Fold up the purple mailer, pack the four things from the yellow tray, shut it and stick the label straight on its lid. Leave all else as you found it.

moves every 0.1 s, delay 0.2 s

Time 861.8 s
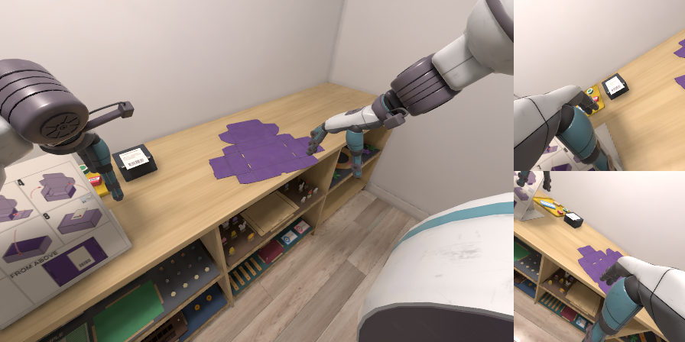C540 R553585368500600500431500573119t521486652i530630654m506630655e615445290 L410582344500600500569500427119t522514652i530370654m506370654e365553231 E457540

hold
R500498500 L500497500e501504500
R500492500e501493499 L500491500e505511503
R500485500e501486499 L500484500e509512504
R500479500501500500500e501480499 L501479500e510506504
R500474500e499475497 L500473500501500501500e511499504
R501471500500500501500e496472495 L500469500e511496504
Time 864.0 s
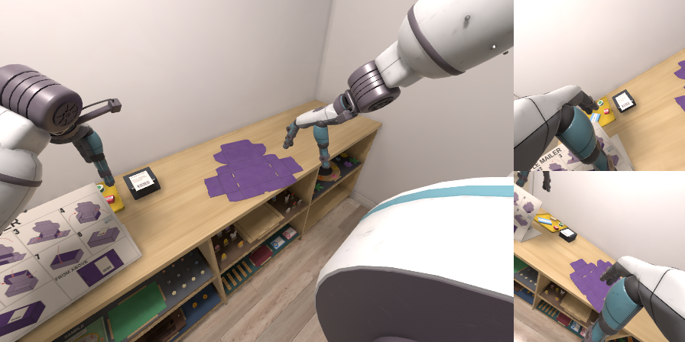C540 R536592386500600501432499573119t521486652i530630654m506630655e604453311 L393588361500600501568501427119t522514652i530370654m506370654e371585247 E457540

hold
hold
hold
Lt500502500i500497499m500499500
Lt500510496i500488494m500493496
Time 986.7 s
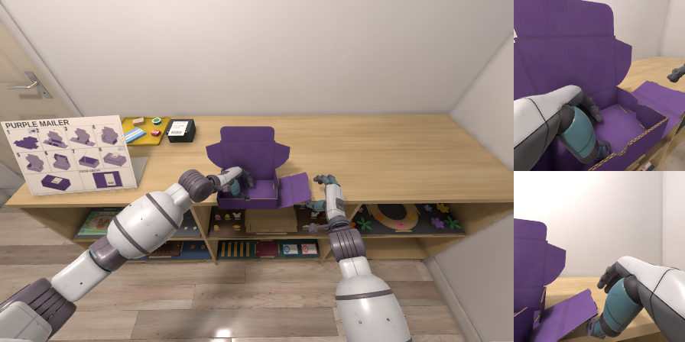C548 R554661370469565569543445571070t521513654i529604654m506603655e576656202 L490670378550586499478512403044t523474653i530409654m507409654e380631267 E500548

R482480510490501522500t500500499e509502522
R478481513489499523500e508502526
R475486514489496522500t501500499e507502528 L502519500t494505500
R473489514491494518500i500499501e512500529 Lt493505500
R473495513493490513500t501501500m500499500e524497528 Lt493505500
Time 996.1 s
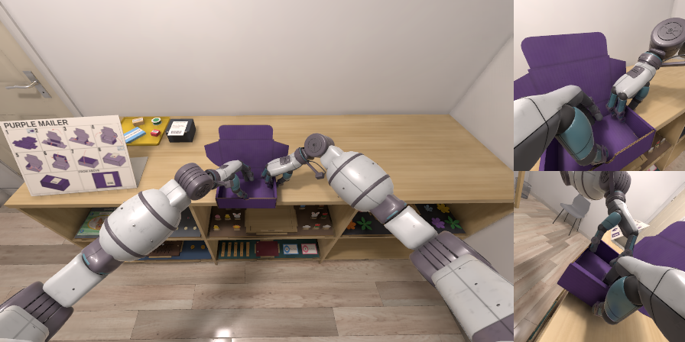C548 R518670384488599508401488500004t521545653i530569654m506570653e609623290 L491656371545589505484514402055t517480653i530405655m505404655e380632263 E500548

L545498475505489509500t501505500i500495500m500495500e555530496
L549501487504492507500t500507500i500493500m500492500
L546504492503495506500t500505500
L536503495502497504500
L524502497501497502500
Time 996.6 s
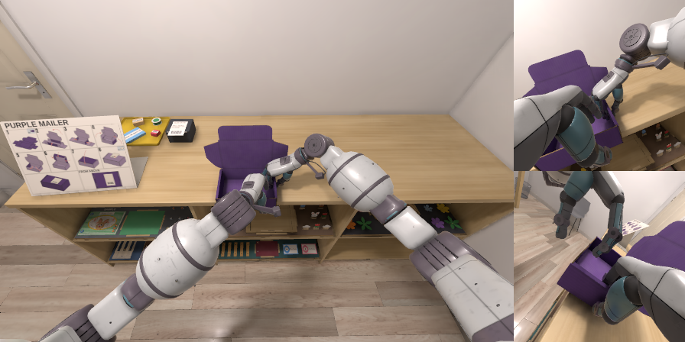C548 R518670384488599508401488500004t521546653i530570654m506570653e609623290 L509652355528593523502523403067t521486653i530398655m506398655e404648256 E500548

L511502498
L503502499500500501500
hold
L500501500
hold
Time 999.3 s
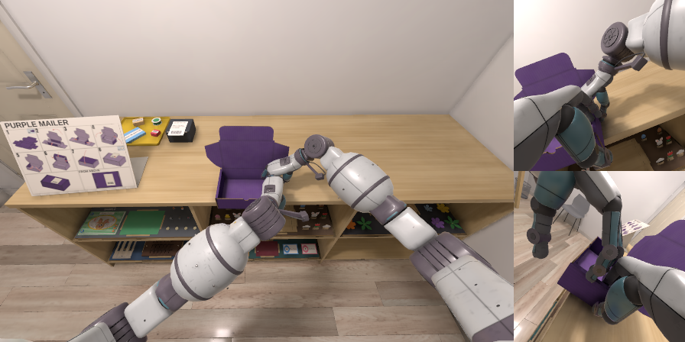C548 R518671384488599508401488500004t521545653i530570654m506570653e609623290 L520656358524593528505527404072t521488653i530396655m506395654e417652258 E500548

Rt503520492i500491496m501491495 L500504500
Rt503520493 Lm499502501
Rt503523491i499489496m501490495
Rt504528489i499486495m500489495
Rt504529488i499485494m500488494 L500507500
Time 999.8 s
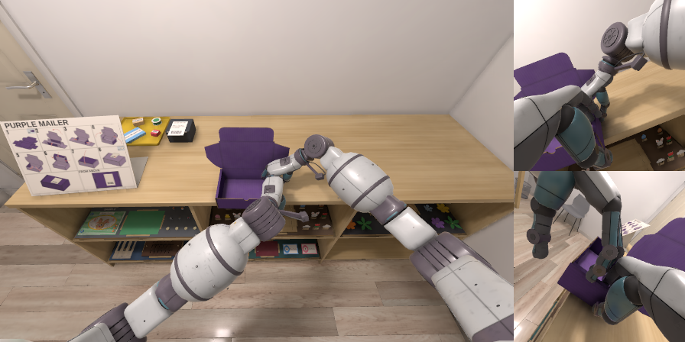C548 R518671384488599508401488500004t521545653i530570653m507570652e609623290 L520656358524593528505528404072t521488653i530396655m506395654e416652257 E500548

Rt504530488 L500510500m500503501
L500513500
L500515500
L500517500m499503501
L500520500
R500499500 L500521500m498504502
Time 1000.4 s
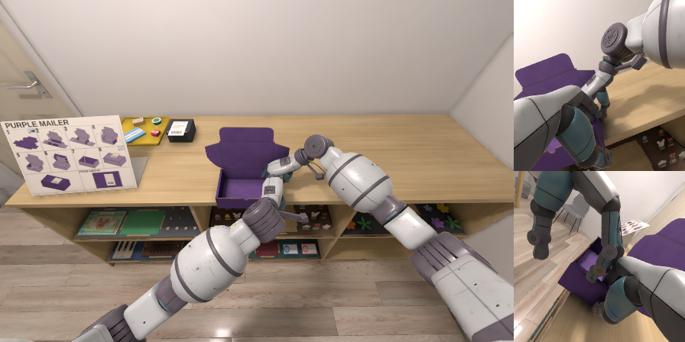C548 R518671384488599508401488500003t521546653i530570654m506570653e609623291 L520657358523592530505530405073t521488653i530396655m507395654e416652257 E500548

L500521501m498505503
Rt505528488i499484493m501486492 L501522501m498506504
L500523502m498507504
L500523502
L500524502m497508505
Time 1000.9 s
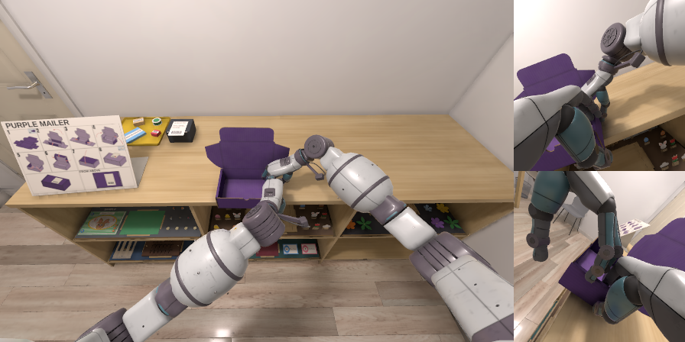C548 R518671385488599508401488500003t521547653i529570654m506570653e609623291 L520658358523592533505533406073t521488653i530396655m507393652e416652255 E500548

hold
L500525502m497509505
hold
Lm497510505
hold
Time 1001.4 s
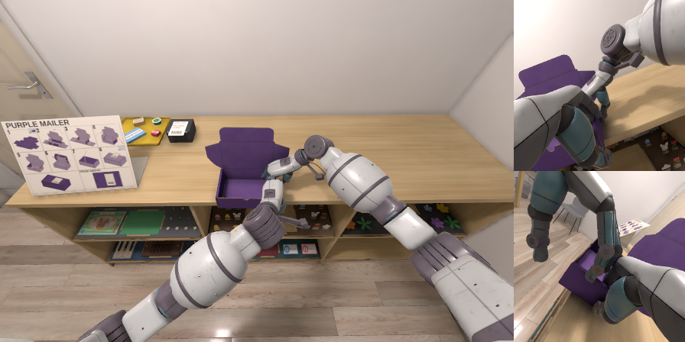C548 R518671385488599508401488500003t520547652i528570654m505570653e609623291 L520658358523591535505535406073t521488653i530396655m507393653e416653255 E500548

hold
L501515502m497510504
L499504500m497511503
L489495493
L477489483e479495496
L467483474m500506499e468492488
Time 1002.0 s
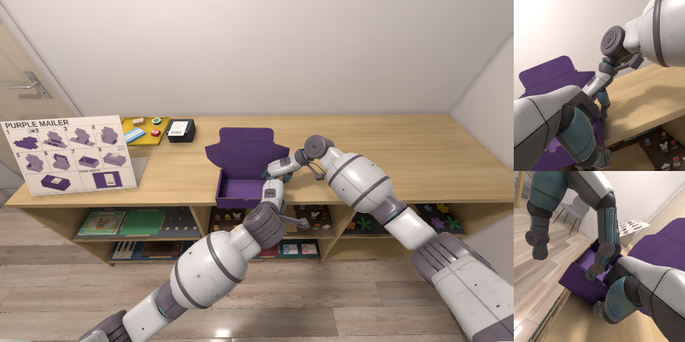C548 R518671384488599507401488500003t521547652i529570654m505570653e609623290 L520656356523592532505532405072t521488653i530396655m505395658e415652254 E500548

Rt503524491i501484494 L463482471m502495497e464490482
Rt502517494i501488496m501489494 L470488476m502492497e470491482
L480494484e479494488
Rt502519493i499487495 L491499492
Rt502523491i499485494m501488493
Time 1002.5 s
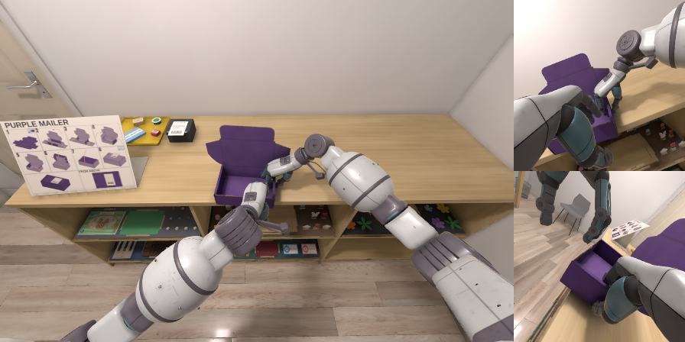C548 R518670384488599508401488500004t522547653i530571654m505570653e610623290 L504649345524593528505527404071t521488653i530396655m505398655e400649247 E500548

Rt503526490i499483493m501487493 L500501500
Rt503527489i500482493
Rm501486493 L499502499500500500500
hold
R499502506t502526490i500483493 L493502499499501501500t500503500i500497500m500497500
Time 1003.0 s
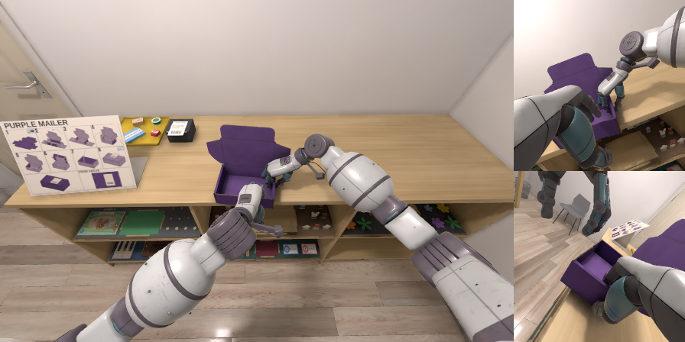C548 R518670384488599508401488500003t522547652i529571654m505570652e609623290 L503648343524593527505526404072t521488653i530396655m505396654e399648246 E500548

R498502518500499501500 L482502499498502502500t500506500i500493500m500493500
R496501530500497501500 L465502498497503503500t500509500i500491500m500491500
R493500539500497500500t502525490i499484493m502487492 L449503497496504504500e446472492
R493500543500497499500 L438503497496505505500i500497500e434460491
R493501543500497499500 L434503496495506505500e431452489
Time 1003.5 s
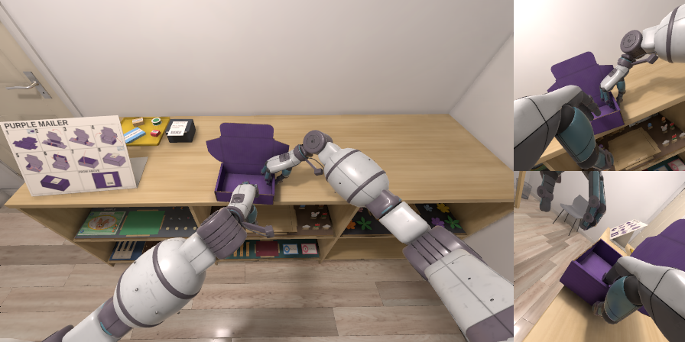C548 R517670391487599508401487498003t522547653i531571654m505569653e604622295 L495649342522594525502525403083t521493653i530390655m505390654e391645245 E500548

R495501543500497500500 L433503495494506505500e433446486
R495501543501497500500 L434502495494506506500e437440485
R495500544501497500500t501524491i499485494 L434502496495506506500e441433485
R494500543501497499500 L433503496495506506500e445427485
R495502538500497499500 L432504495494505506500e451423486
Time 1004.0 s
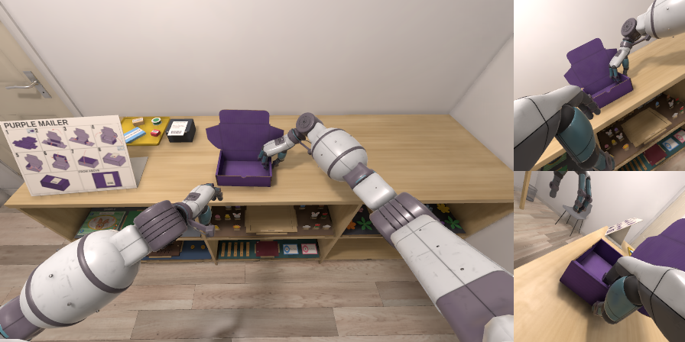C548 R514670416486599507401487491003t522546653i530571654m506569652e581609318 L457650340513598514489515402090t521497653i530387655m505387654e351612237 E500548

R496500530501498499500 L433502496495505505500
R497499519 L436502496495506505500
L442503495495505505500
L453501497496504504500
Rt500521492i499487495m500488493 L467501498497503503500
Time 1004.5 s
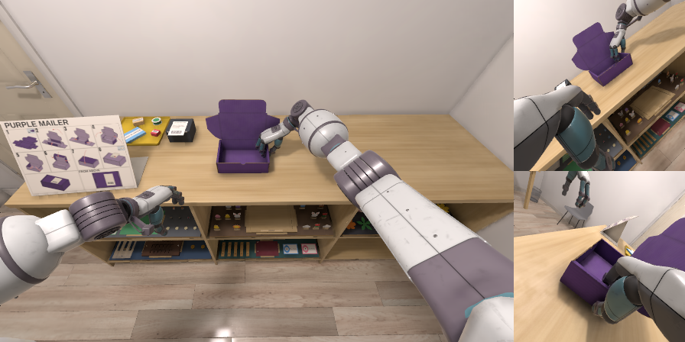C548 R512670431486599506402487488003t522546653i530571654m506569652e564595330 L426652337505600505478506403090t521497653i530387655m505387654e333579232 E500548

Rt500515495i500490497m500491496 L481501499
L492501499499500501500
hold
Rm501491495
hold
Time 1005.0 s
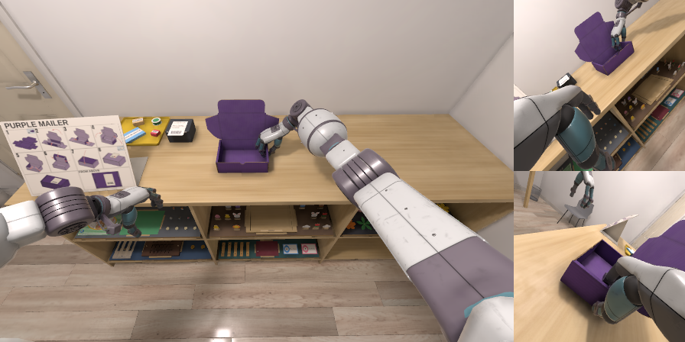C548 R512670432487599507401488488004t522546653i530571655m506569653e564595330 L409652336500600500474500403090t521497653i530387655m505387654e328558231 E500548

hold
Rt499512496i499492497m500493496
Rt500504499i500497499m500498499
R500500500t500499500i500501500m500501500
hold
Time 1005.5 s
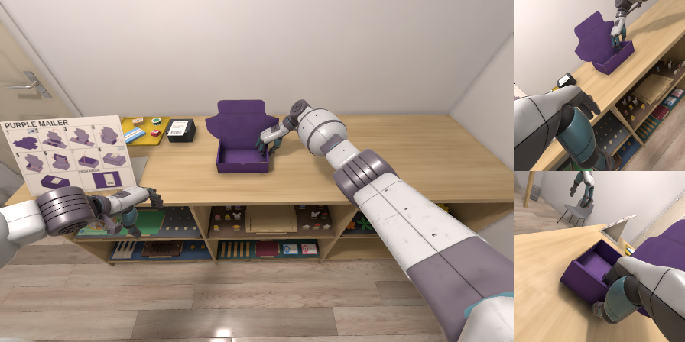C548 R512670432487599507401488488004t522546653i530571655m506569653e564595330 L410652336500600500474500403090t521497653i530387655m505387654e328559231 E500548

R500499500t500499500i500501500m500501500
Ri500501500
Rt500498500i500502500m500502500
Ri500502500
hold
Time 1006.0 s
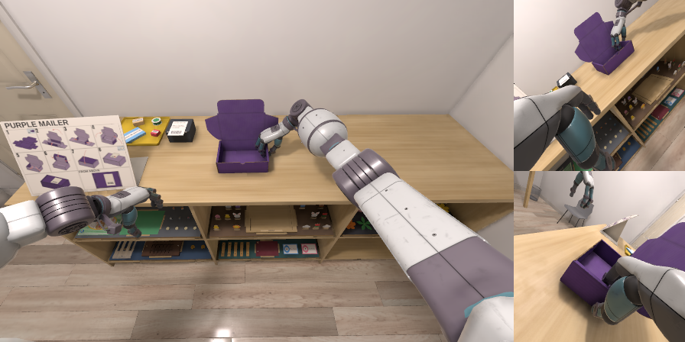C548 R512670432487599507401488488008t522544653i530573655m506572653e564595330 L410652336500600500474500403090t521497653i530387655m505387654e328559231 E500548

Rt500499500m500501500
Rt500498500i500501500m500502501
R500500500t500495500i500504500m500505501
Rm500505501
hold
Ri499501500
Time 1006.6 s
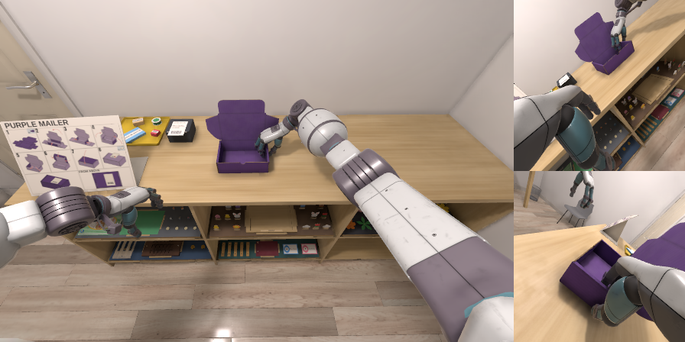C548 R512670432487599507402488488015t522540653i530576655m506575654e564595330 L410652336500600500474500403090t521497653i530387655m505387654e328559231 E500548

hold
R500499500t500499500i500501500m500502500
R500498500t500495500i500504500m500505500
R500495499t500492500i500508500m500508500
R500484497t500490500i500510500m500510500
R501471494t500489500i500511500m500511500
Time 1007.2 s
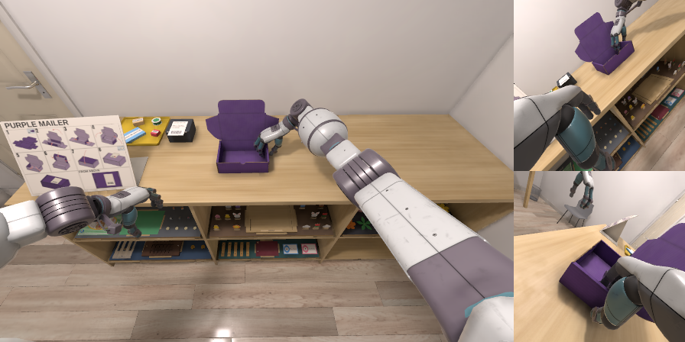C548 R512669432487599507401488488030t522533653i530583655m506583654e565595330 L410652336500600500474500403090t521497653i530387655m505387654e328559231 E500548

R502463491t500489500i500511500m500511500
R505463487499502500500t500488500i500511500m500511500
R514470478499507500500t500488500i500511500m500511500
R524477469498512500500t500488500i500511500m500511500e559523468
R534486459497517501500t500489500i500511500m500511500e568526457
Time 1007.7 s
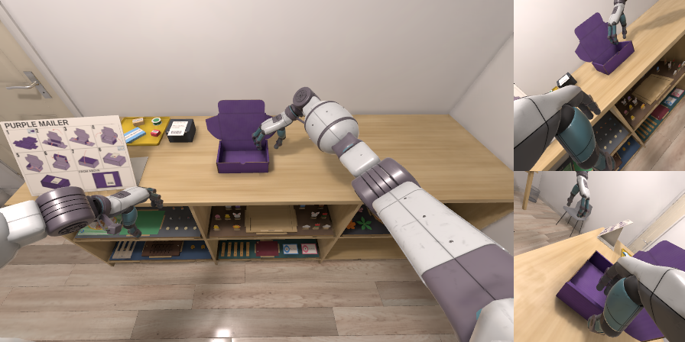C548 R513653427488599507401489490061t521518653i530599655m506599654e576599326 L410652336500600500474500403090t521497653i530387655m505387654e328559231 E500548

R540489454498520501500t500491500i500509500m500509500
R543491452498522501500t500494500
R542492451497522500500
R541493452497522500500
R541493452497522500500
